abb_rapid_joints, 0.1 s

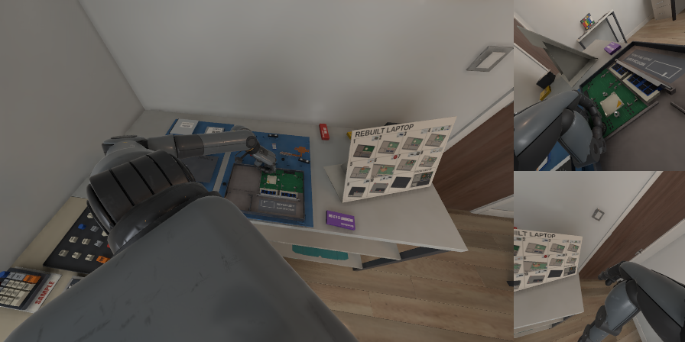R joints 59 74 -26 98 -108 88 -149, 577 -244 431, 0 0 -100, 100 0 0, 96, tips 17 -13 122, 29 106 123, 6 107 125, -18 107 121. L joints -12 65 -13 109 84 -46 -44, 435 360 17, 1 0 -100, -64 77 -1, 0, tips 18 -38 102, 24 -50 103, 6 -44 66, -13 -41 59. Torso joints 737. Base. Head 48 55. Camera 94 50 662, 39 43 -81, 74 -68 0
T_ROB_R: MoveAbsJ [58.9,74.4,-26.2,98.2,-107.6,87.5,-148.5], vmax, fine, tool0;
T_ROB_R: g_MoveTo 96.0;
T_ROB_R: Set_thumb [16.8,-12.7,121.9];
T_ROB_R: Set_index [29.1,106.0,123.5];
T_ROB_R: Set_middle [5.6,107.0,124.6];
T_ROB_R: Set_ring [-18.0,106.8,121.1];
T_ROB_L: MoveAbsJ [-11.9,64.9,-12.7,108.6,83.9,-45.9,-44.4], vmax, fine, tool0;
T_ROB_L: g_MoveTo 0.0;
T_ROB_L: Set_thumb [18.2,-38.1,102.1];
T_ROB_L: Set_index [24.3,-49.9,103.2];
T_ROB_L: Set_middle [5.6,-43.9,66.2];
T_ROB_L: Set_ring [-13.3,-40.5,58.8];
Set_torso [736.8];
Set_base [0.0,0.0,0.0];
Set_head [47.5,54.7];

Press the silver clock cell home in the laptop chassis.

T_ROB_R: MoveAbsJ [59.7,73.7,-26.7,97.5,-108.1,87.9,-148.7], vmax, fine, tool0;
T_ROB_L: MoveAbsJ [-11.9,64.6,-13.1,107.8,84.2,-46.0,-45.0], vmax, fine, tool0;
T_ROB_L: Set_thumb [18.2,-39.1,105.1];
T_ROB_L: Set_index [24.3,-51.9,106.2];
T_ROB_L: Set_middle [5.6,-43.9,67.2];
T_ROB_L: Set_ring [-13.3,-40.5,59.8];
Set_torso [735.7];
Set_head [47.4,54.7];
